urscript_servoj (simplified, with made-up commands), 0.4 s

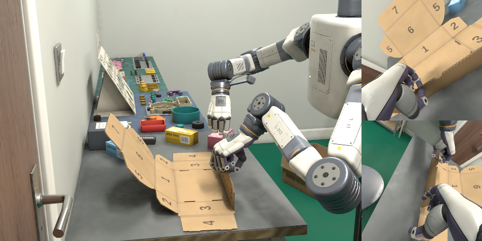R joints 42 64 -56 129 80 -66 -21, 368 -177 78, -4 -12 -99, 20 97 -12, 49, tips 16 3 124, 15 91 126, 6 43 74, -10 40 66, -21 39 60. L joints 35 35 -64 133 13 -98 70, 413 89 52, 2 -1 -100, -100 2 -2, 0, tips 18 -39 104, 19 -54 104, 7 -46 63, -10 -43 55, -22 -42 50. Torso joints 682. Base. Camera 644 1303 582, -8 -95 -28, -100 9 -2
right: servoj([0.7277, 1.1107, -0.9696, 2.2568, 1.3904, -1.1578, -0.3734])
right: rq_move(125)
right: set_thumb([0.016, 0.003, 0.124])
right: set_index([0.015, 0.091, 0.126])
right: set_middle([0.006, 0.043, 0.074])
right: set_ring([-0.010, 0.040, 0.066])
right: set_little([-0.021, 0.039, 0.060])
left: servoj([0.6128, 0.6194, -1.1232, 2.3255, 0.2200, -1.7149, 1.2236])
left: rq_move(255)
left: set_thumb([0.018, -0.039, 0.104])
left: set_index([0.019, -0.054, 0.104])
left: set_middle([0.007, -0.046, 0.063])
left: set_ring([-0.010, -0.043, 0.055])
left: set_little([-0.022, -0.042, 0.050])
set_torso([0.682])
set_base([0.000, 0.000, 0.0000])

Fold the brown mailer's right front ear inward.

right: servoj([0.7850, 0.9447, -0.9955, 2.0546, 1.3730, -1.2060, -0.4346])
right: rq_move(123)
right: set_thumb([0.015, 0.003, 0.124])
right: set_middle([0.006, 0.044, 0.074])
right: set_ring([-0.010, 0.040, 0.067])
left: servoj([0.6056, 0.6199, -1.1312, 2.3084, 0.2170, -1.7014, 1.2225])
left: rq_move(254)
left: set_thumb([0.020, -0.055, 0.095])
left: set_index([0.021, -0.043, 0.099])
set_base([0.000, 0.000, 0.0001])
